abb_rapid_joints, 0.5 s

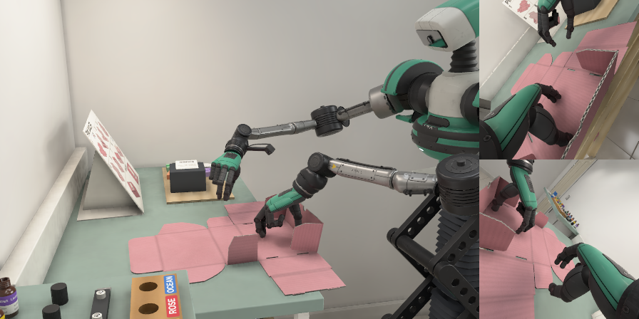R joints 60 43 -55 67 111 -48 -69, 640 -181 929, 30 27 -92, 39 84 37, 39, tips 15 20 124, 24 74 125, 6 74 125, -9 40 66, -22 39 59. L joints 69 31 -81 96 43 -59 42, 532 3 877, 2 1 -100, -88 48 -1, 76, tips 14 -1 125, 23 -93 126, 7 -92 125, -10 -40 65, -21 -39 59. Torso joints 285. Base. Camera 897 1092 1377, -22 -94 -25, -97 23 -1
T_ROB_R: MoveAbsJ [60.4,42.6,-55.4,67.4,111.5,-47.6,-69.1], vmax, fine, tool0;
T_ROB_R: g_MoveTo 39.5;
T_ROB_R: Set_thumb [14.5,19.5,124.1];
T_ROB_R: Set_index [24.1,74.1,125.0];
T_ROB_R: Set_middle [6.0,73.8,125.0];
T_ROB_R: Set_ring [-9.4,39.7,66.1];
T_ROB_R: Set_little [-21.5,38.7,59.4];
T_ROB_L: MoveAbsJ [69.0,30.7,-80.8,95.8,42.5,-58.8,42.5], vmax, fine, tool0;
T_ROB_L: g_MoveTo 76.3;
T_ROB_L: Set_thumb [14.4,-1.4,124.7];
T_ROB_L: Set_index [23.5,-93.5,125.6];
T_ROB_L: Set_middle [6.7,-91.9,125.0];
T_ROB_L: Set_ring [-9.9,-40.3,64.8];
T_ROB_L: Set_little [-21.3,-39.0,58.6];
Set_torso [285.1];
Set_base [0.0,0.0,0.0];

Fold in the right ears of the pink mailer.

T_ROB_R: MoveAbsJ [50.2,31.3,-38.2,49.5,128.2,-49.8,-101.3], vmax, fine, tool0;
T_ROB_R: g_MoveTo 40.1;
T_ROB_R: Set_thumb [14.3,18.9,124.4];
T_ROB_R: Set_index [24.1,74.9,124.9];
T_ROB_R: Set_middle [6.0,73.7,125.0];
T_ROB_R: Set_ring [-9.4,39.7,66.2];
T_ROB_R: Set_little [-21.4,38.8,59.5];
T_ROB_L: MoveAbsJ [68.3,30.8,-81.3,95.3,42.2,-58.1,42.4], vmax, fine, tool0;
T_ROB_L: g_MoveTo 77.1;
T_ROB_L: Set_thumb [15.4,-0.9,124.8];
T_ROB_L: Set_index [23.4,-93.0,125.6];
T_ROB_L: Set_middle [6.6,-93.3,125.7];
T_ROB_L: Set_ring [-9.9,-40.4,64.9];
T_ROB_L: Set_little [-20.8,-39.0,58.2];
Set_base [-0.1,0.0,0.0];
